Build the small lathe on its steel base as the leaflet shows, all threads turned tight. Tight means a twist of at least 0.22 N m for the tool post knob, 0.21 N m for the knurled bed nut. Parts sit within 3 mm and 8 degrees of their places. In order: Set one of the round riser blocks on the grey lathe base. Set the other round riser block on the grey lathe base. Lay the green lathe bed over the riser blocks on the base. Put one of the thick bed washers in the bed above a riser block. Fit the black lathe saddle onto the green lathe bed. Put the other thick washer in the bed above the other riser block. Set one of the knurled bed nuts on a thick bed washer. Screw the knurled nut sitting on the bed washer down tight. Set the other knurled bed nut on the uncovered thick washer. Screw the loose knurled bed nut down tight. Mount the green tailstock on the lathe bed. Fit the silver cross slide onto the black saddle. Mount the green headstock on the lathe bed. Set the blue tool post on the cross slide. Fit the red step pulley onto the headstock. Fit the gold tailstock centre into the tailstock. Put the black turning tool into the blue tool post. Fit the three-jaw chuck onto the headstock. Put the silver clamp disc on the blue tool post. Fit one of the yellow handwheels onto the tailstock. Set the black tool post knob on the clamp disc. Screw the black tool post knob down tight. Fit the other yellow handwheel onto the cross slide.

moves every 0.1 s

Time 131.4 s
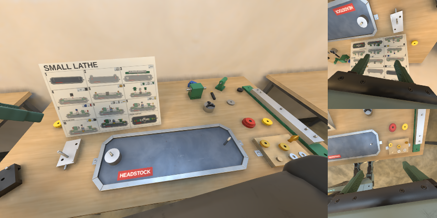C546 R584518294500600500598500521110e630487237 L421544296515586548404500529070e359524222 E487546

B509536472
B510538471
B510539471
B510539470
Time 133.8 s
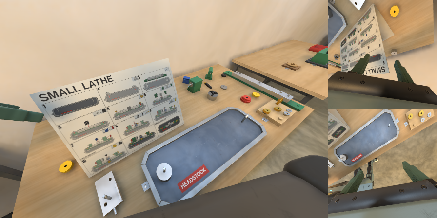C546 R584517294500600500598500521110e631486237 L421544296515586548404500529070e360524222 E487546

hold
hold
hold
hold
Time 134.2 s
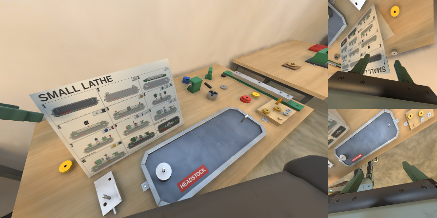C546 R584517294500600500598500521110e630487237 L421544296515586548404500529070e359524222 E487546

hold
hold
L500491502
L498482508
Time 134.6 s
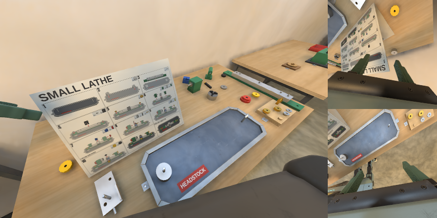C546 R584517294500600500598500521110e630487237 L421541297515586548404500529070e360523222 E487546

L496476522
L493477536
L491483546
L490491551e512492531
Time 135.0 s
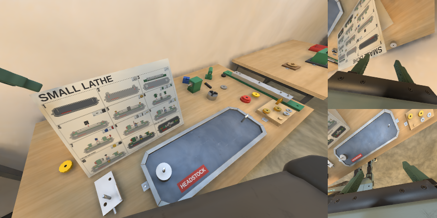C546 R584518294500600500598500521110e630486237 L418533313515587548404500530070e363520233 E487546

L490496553e514493532
L489498553e515494531
L489502552
L490507552
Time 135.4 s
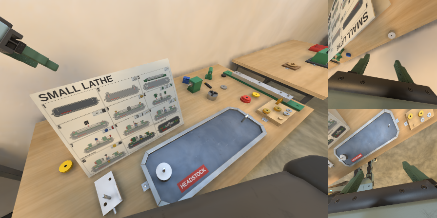C546 R584517294500600500598500521110e630486237 L413533335515587548404500530070e369517246 E487546

L491519548500500500500
L491530542
L492540534e508514517
L494546526e503517510
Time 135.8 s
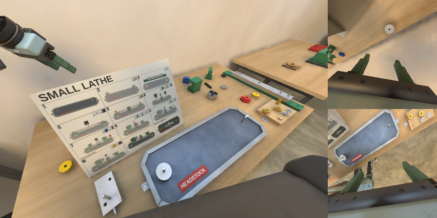C546 R584517294500600500598500521110e630487237 L410546352515587547405500530070e375521257 E487546

L496550519e501521507
L497553514e499524504
L497553510e498522501
L498553507
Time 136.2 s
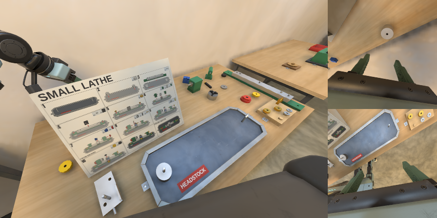C546 R584517294500600500598500521110e630486237 L409566357515587547405500530070e375530259 E487546

L499551505
L499552503
L499541502
L500529501
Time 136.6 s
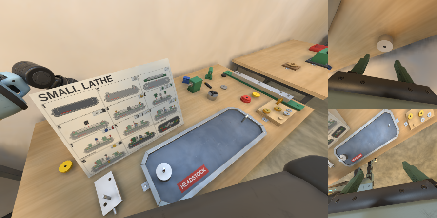C546 R584517294500600500598500521110e630486237 L409588358515587547405500530070e375540259 E487546

L500516500
L500506500500499500500e500499500
L500501500
hold
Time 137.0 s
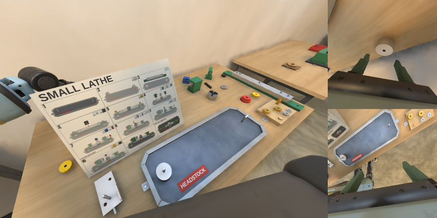C546 R584517294500600500598500521110e630486237 L409591358515587548404500529070e375541259 E487546

hold
hold
L500507499
L499514499
L499522499
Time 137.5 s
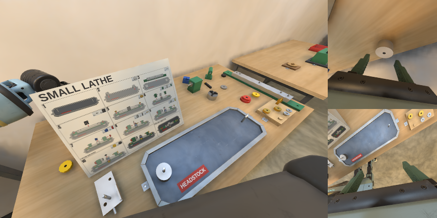C546 R584517294500600500598500521110e630486237 L409594358515587548404500529070e375542259 E487546

L499524500
L500521500
L500514500
L500507500
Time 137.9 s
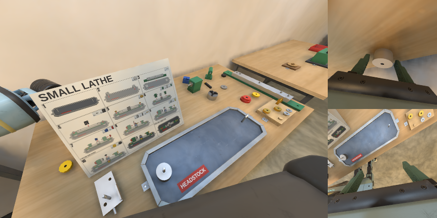C546 R584517294500600500598500521110e630486237 L409602358515587548404500529070e376546259 E487546

hold
L500500500
L500500500500500501460
L500500500500500500460
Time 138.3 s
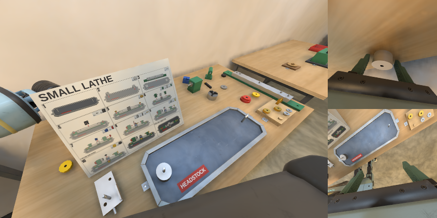C546 R584517294500600500598500521110e630486237 L409603358514587548404500529062e376547259 E487546

L500500500500500500460
L500500500500500500460
L500500500500500500490
L500500500500500500490
L500500500500500500490
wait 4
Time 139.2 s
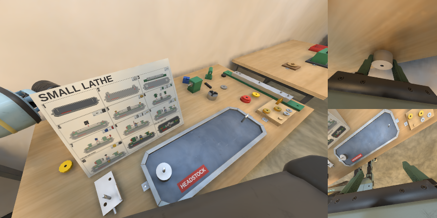C546 R584517294500600500598500521110e630486237 L409603358515587548404500529051e376547259 E487546

L500490500
L500477500
L499459500e497481498
L499448498e497475498
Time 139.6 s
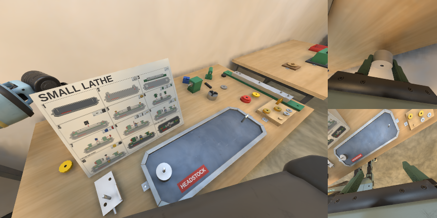C546 R584517294500600500598500521110e630487237 L408591358514587548404500529051e375543259 E487546

L499442497e498474499
L498444496e499476499
L495445496e500477499
L493443494e500478498
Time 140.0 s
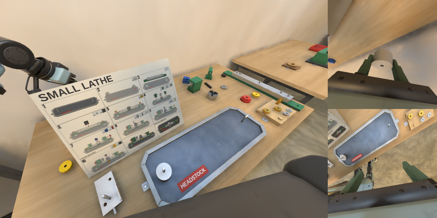C546 R584517294500600500598500521110e630487237 L407567357514587548404500529051e374532258 E487546

L490445490500501500500e499478496
L486448487e497479492
L478454482e494482487
L471463476e489486479
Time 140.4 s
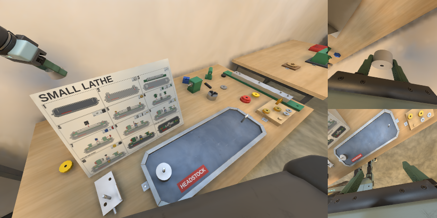C546 R584518295500600500598500521110e630486237 L399546350515587548405500530051e373524255 E487546

L464478470
L460490465
L463499462
L472500458
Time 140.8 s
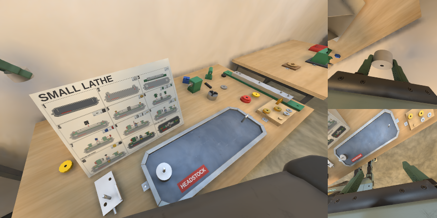C546 R584517294500600500598500521110e630487237 L384542335515587548404500530051e365524241 E487546

L493500454500502501500
L513499452500503501500
L526500451499503500500
L530500452499503500500e493503466
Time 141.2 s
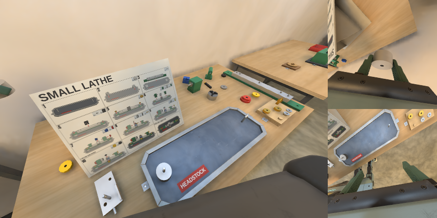C546 R584517294500600500598500521110e630487237 L389542315516587547406499533051e359527224 E487546

L531501452499503500500e495502468
L532500452499503500500e497501470
L532500452499503500500
L532500452499503500500
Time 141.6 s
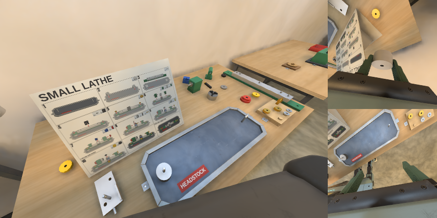C546 R584517294500600500598500521110e630487237 L402542294517587546407499537051e358528211 E487546

L532500452499503500500
L530500456499503500500
L519500472
hold
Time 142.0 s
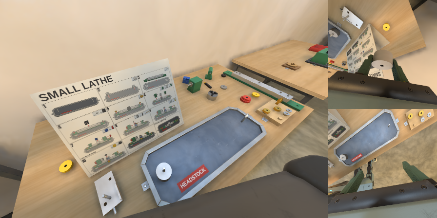C546 R584517294500600500598500521110e630487237 L411542279518587545408498539051e358530202 E487546

L501500500499501499500
hold
hold
L501499500
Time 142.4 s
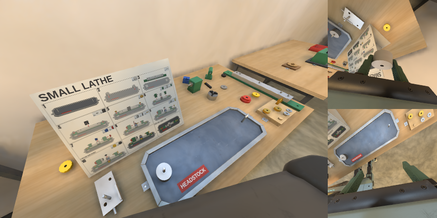C546 R584517294500600500598500521110e630487237 L412542279519588544408500540051e358530202 E487546

hold
L510499493500501500500
L528500480500503500500
L545500477500506500500
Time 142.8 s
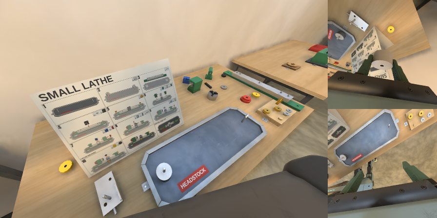C546 R584517294500600500598500521110e630486237 L419542274520588544410499543051e358529203 E487546

L553499488499508500500
L555499504499509500500e507473551
L555501516499509500500
L553500523500508500500
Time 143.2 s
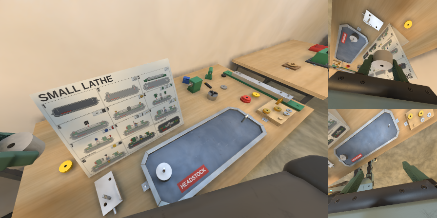C546 R584517294500600500598500521110e630486237 L440542275524588540415499552051e360519222 E487546

L552500525500508499500
L552499526500509499500e529480558
L552499526500509499500e533482554
L552499526500508500500e536485551
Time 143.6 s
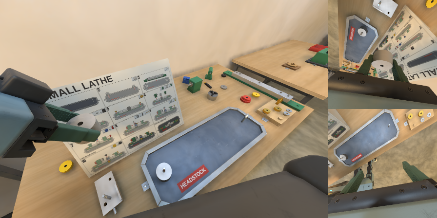C546 R584517294500600500598500521110e630486237 L464542287530588536423500564051e372511248 E487546

L552500526500508499500e539489547
L551499527501508499500e540492542
L550499527501509499500e542495538
L551501526501509499500e543498535
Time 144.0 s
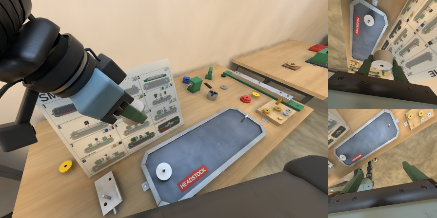C546 R584518294500600500598500521110e630486237 L486542298534588532432500573051e390507266 E487546

L552503527501508499500e544500532
L550509526501508499500e543505529
L548516525501508499500e539509525
L543526523501507499500
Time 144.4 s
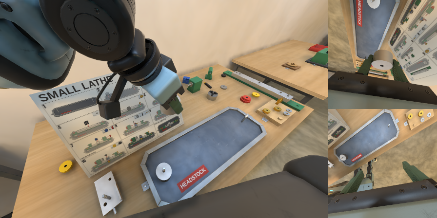C546 R584518294500600500598500521110e630486237 L507548308539588528441500580051e408508279 E487546

L537536521501506499500
L529544517501504499500
L521549513501503499500e517527513
L514551509501502499500e511527509
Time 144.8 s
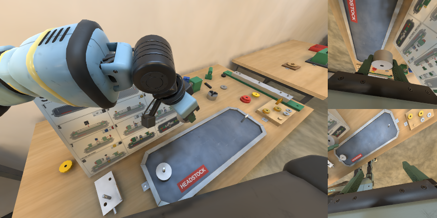C546 R584518295500600500598500521110e630487237 L519567314541587526446500584051e419519286 E487546

L508551507e507528507
L503543504501501500500e504524505
L501529502e500514502
L500516500
